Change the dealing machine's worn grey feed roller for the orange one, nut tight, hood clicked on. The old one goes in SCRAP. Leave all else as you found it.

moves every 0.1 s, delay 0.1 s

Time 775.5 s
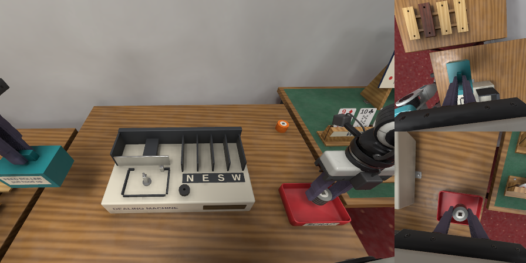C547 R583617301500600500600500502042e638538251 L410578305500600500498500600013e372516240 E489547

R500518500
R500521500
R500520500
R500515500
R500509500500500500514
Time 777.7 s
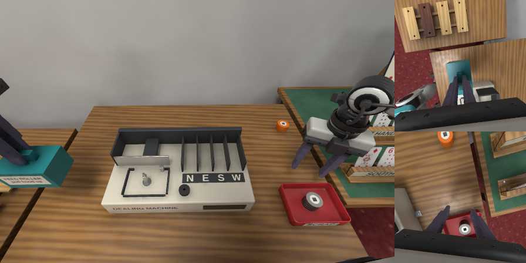C547 R584617327500600499587500452064e631533271 L410578305500600500498500600013e372516240 E489547

R502500551501530500500
R503500551501529500500
R503501551501529500500
R503501552500530499500
R503501552500530499500e466498535
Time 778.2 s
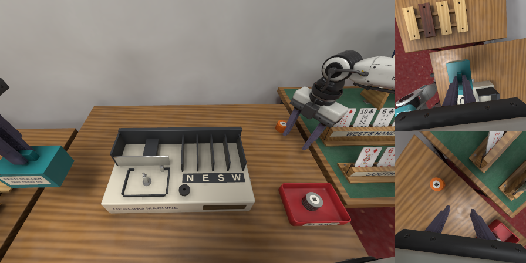C547 R586617356500600499547499412064e618531291 L410578305499600500498500600013e372516240 E489547

R503501550501529500500
R503500545502526500500
R503502537501521499500
R502507525501514499500
R501511513501508500500
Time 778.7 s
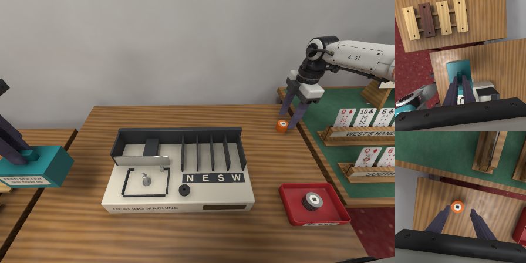C547 R586618377500600499507499400064e601534304 L410578305500600500498500600013e372516240 E489547

R502508505
hold
hold
hold
R501509499
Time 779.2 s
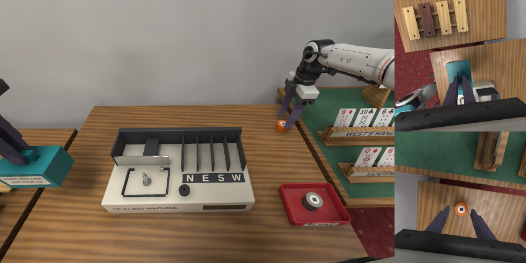C547 R587620379500600500502500400064e597536306 L410578305500600500498500600013e372516240 E489547

R501518497
R501521497
R501519499
R500512499
hold
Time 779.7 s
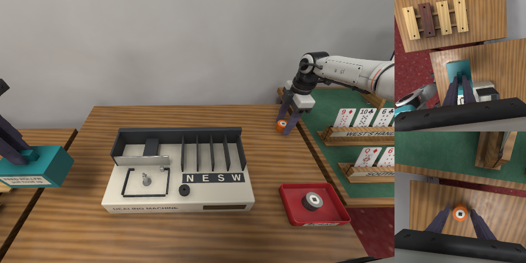C547 R587629378500600500502500400064e597540306 L410578305500600500498500600013e372516240 E489547

hold
R500500500500500499471
hold
R500500500500500500500
hold
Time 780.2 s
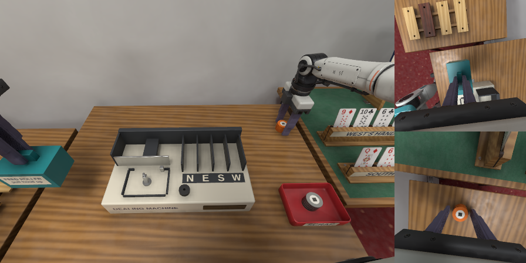C547 R587630378500600500502500400055e597541306 L410578305500600500498500600013e372516240 E489547

hold
hold
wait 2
R500486500500500500490
R498473499
R491467495500497500500
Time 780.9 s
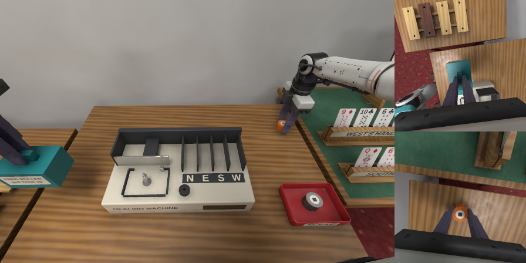C547 R587626378500600500502500400042e599537306 L410578305500600500498500600013e372516240 E489547

R482468490500493500500
R472471484499489500500
R464474480499487501500
R460476478499486500500e504483495
R459476477500485500500e501482497
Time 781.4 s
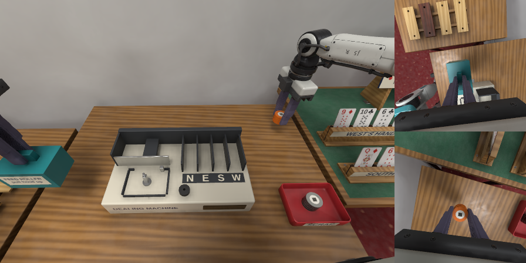C547 R573610370500600501520501402042e603528302 L410578305500600500498500600013e372516240 E489547

R458475476499485500500
R459475476499485501500
R458477477499484501500
R458479477499484500500
R456484476499484500500
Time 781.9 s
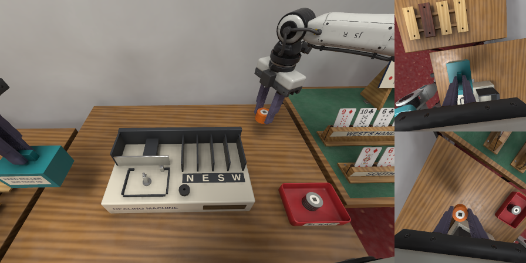C547 R552598358500600500545500411042e602522302 L410578305500600500498500600013e372516240 E489547

R455490475500484501500
R454496474500483501500e481492508
R454499474500483500500
R454500474500483500500
R454500474499483501500
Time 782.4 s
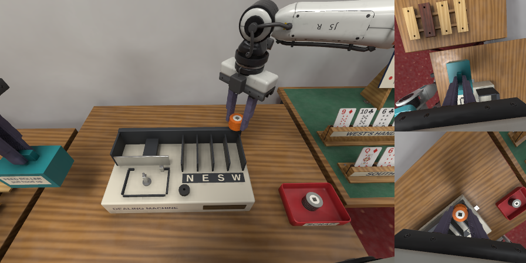C547 R525593343501600501573500432042e589517308 L410578305500600500498500600013e372516240 E489547

R453500474499483501500
R453501474500483500500
R454502474500483500500e464496507
R454502474500483501500
R454501475500483501500
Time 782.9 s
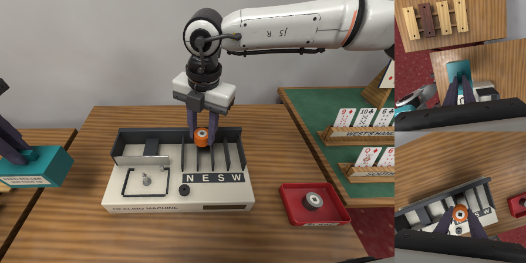C547 R502593330501600500590499456042e574516312 L410578305500600500498500600013e372516240 E489547

R454501474500483500500
R454501474500483500500 L500500500500500499500
R454501475500483501500
R460502478500485501500
R468504482500488501500
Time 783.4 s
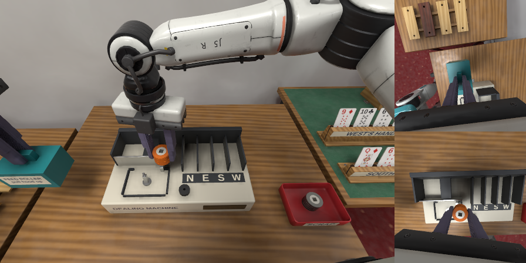C547 R474594314501600500600499491042e547518312 L410578305500600500498500600013e372516240 E489547

R480509489500493501500
R490513494500496500500
R496509498
hold
R500500500
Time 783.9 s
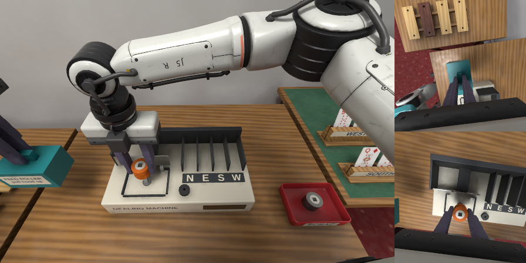C547 R466598310501600500600499501042e540520311 L410578305500600500498500600013e372516240 E489547

hold
R500501500
R500505500500501500500
R500510500
R500513500
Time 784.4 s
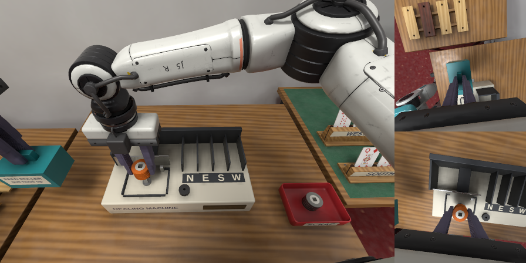C547 R466601310500600500600500500042e540522311 L410578305500600500498500600013e372516240 E489547

R500514500e499503500
R500516500
R500516500
R500515500
R500512500500500501512
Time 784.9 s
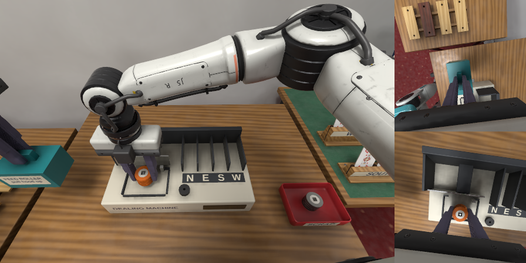C547 R466609310500600500600500500042e539525311 L410578305500600500498500600013e372516240 E489547

R500507500
hold
R500501500
hold
hold
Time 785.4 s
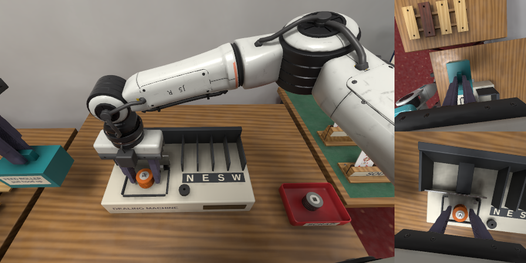C547 R466611310500600500600500500054e540526311 L410578305500600500498500600013e372516240 E489547

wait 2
R500486500
R500473500
R502469500
R505472498500500499494
R514483496
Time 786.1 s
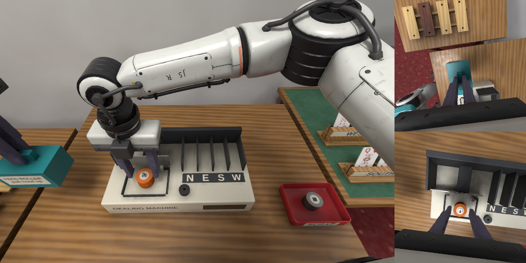C547 R466602310499600500600501500054e541521311 L410578305500600500498500600013e372516240 E489547

R524497494
R535507491
R542511489499499500500
R541513489
R535513490
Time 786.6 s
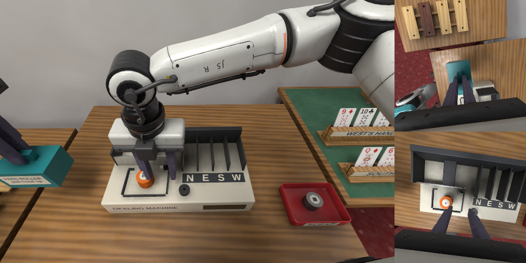C547 R484601305500600500600500501048e559519313 L410578305500600500498500600013e372516240 E489547

R523514493e519503501
R513514497e507502500
R505509499500499500500e502502500
hold
hold
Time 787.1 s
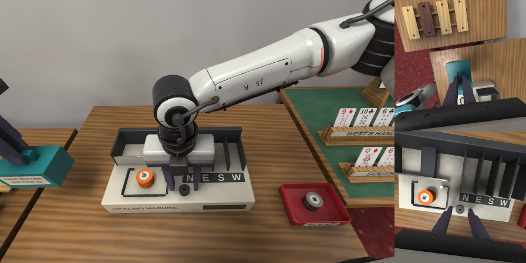C547 R493607303500600500600500502048e565520314 L410578305500600500498500600013e372516240 E489547

R500500500
R500501500
R500507500
R499513500
R499514500
R500511500
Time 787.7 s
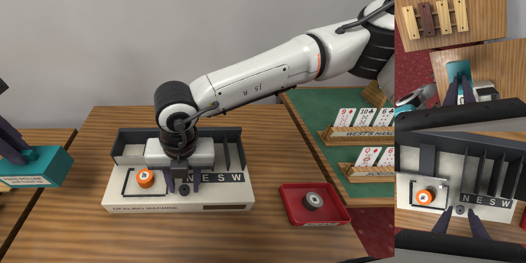C547 R492611303500600500600500502048e564523314 L410578305500600500498500600013e372516240 E489547

R500506499
R500502500
hold
R500500500500500500469
hold
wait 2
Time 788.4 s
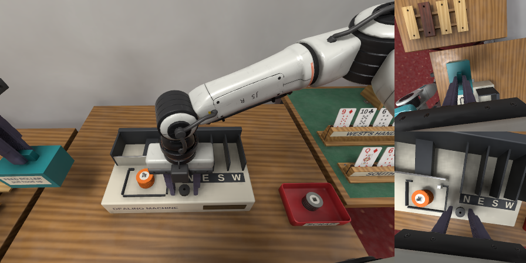C547 R493613303500600500600500502048e564524314 L410578305500600500498500600013e372516240 E489547

hold
hold
hold
hold
R499489500500498500500
R496478501500495500500
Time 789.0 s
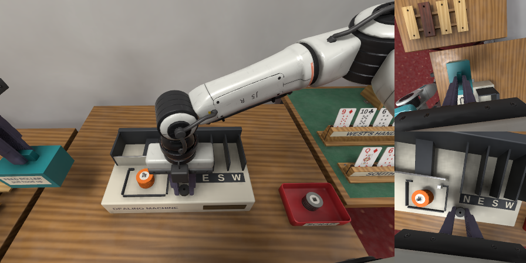C547 R493613303500600500600500502026e564524314 L410578305500600500498500600013e372516240 E489547

R490478503500489500500
R485485504500482499500
R480488505500475499500
R475489506500470500500
R474490507500468500500
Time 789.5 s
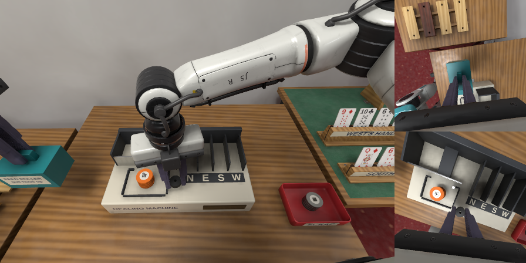C547 R485603305501600500594500535026e556521314 L410578305500600500498500600013e372516240 E489547

R473490508500467501500
R473491507500467501500
R475492506501469500500e477499496
R479494505501474500500e481499496
R484497504500480501500e486501497
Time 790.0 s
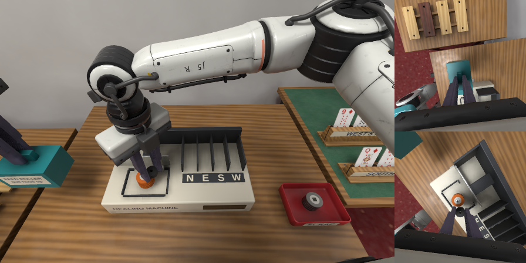C547 R470598308501600500558500582026e544522312 L410578305500600500498500600013e372516240 E489547

R489504503500486501500
R493508503501491500500
R497506501501496500500
R499502500
hold
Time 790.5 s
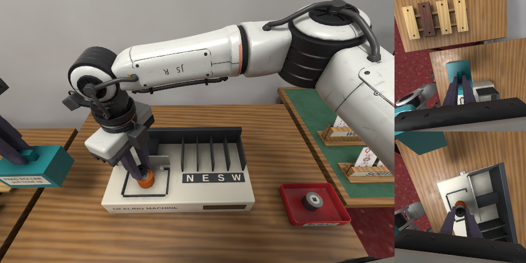C547 R466600309500600500541500591026e540523311 L410578305500600500498500600013e372516240 E489547

hold
R501504500
R501507500
R501508500
R500507500
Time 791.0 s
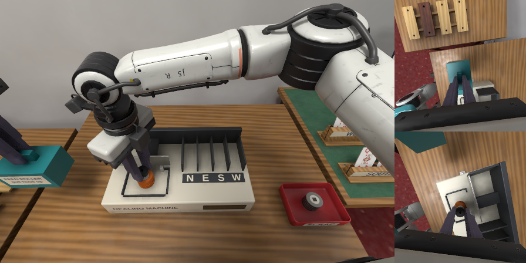C547 R466602310500600500541500591026e541525312 L410578305500600500498500600013e372516240 E489547

R500504500
hold
hold
R501501500500525500500
R501501500500550500500
R501501500500558500500
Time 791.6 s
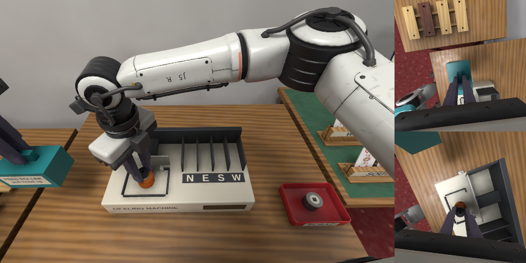C547 R466603310500600500554500584026e541525312 L410578305500600500498500600013e372516240 E489547

R500501500500559500500
R500501500499559500500
R500501500499559500500e499491498
R500501500500559500500
R500501500500559500500
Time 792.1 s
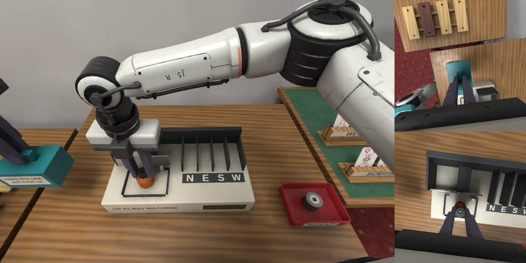C547 R466603310500600500597500477026e540521311 L410578305500600500498500600013e372516240 E489547

R500501500500559500500
R500501500500560500500
R500501500500560500500
R500501500500559500500
R500501500500559500500e497489496
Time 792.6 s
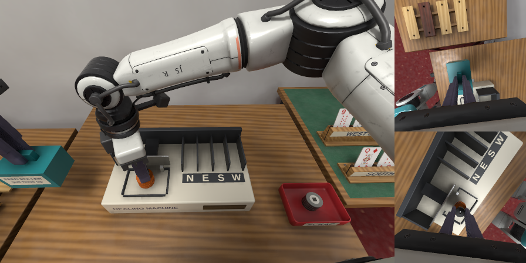C547 R466603310500600500532500405026e539518310 L410578305500600500498500600013e372516240 E489547

R500501500500559500500
R500501500500559500500
R500501500500559500500
R500501500500559500500
R500501501500559500500e495487494
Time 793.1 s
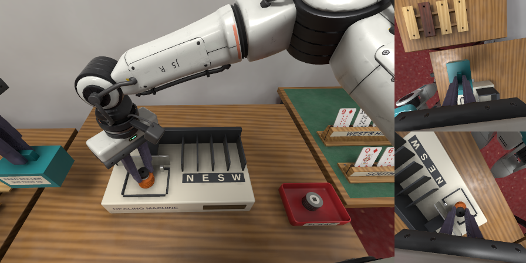C547 R466603310500600500421500439026e537511307 L410578305500600500498500600013e372516240 E489547

R500501501500559500500
R500501501500560500500
R500501501500560500500
R500501501500559500500
R500501501500559500500
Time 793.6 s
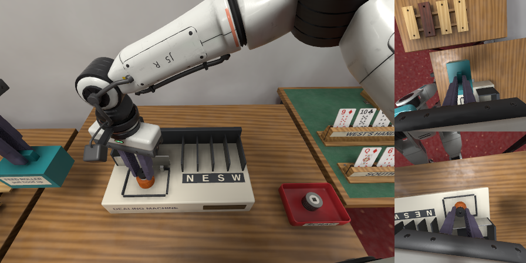C547 R466604310500600500411500545026e534504303 L410578305500600500498500600013e372516240 E489547

R500501501500555500510
R500501501500534500500
R500501501500512500500
hold
R500501500
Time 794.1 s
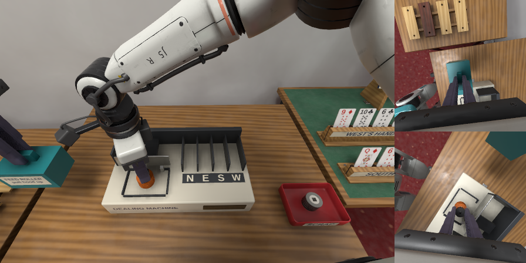C547 R466604310500600500456500590033e532501301 L410578305500600500498500600013e372516240 E489547

hold
R500500499500495500500
R500500500500475500500
R500500500500453500500
R500500500500443500500
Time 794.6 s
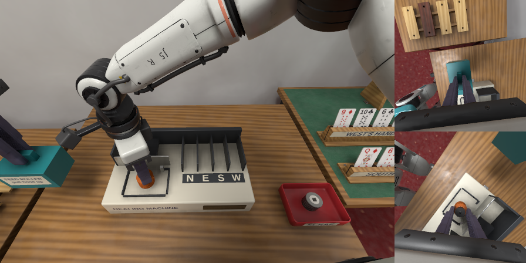C547 R466604310500600500442500581036e533502302 L410578305500600500498500600013e372516240 E489547

R500500500500441500500
R500499500500441500500e505510506
R500499500500441500500
R500500500500441501500
R500500500500441501500
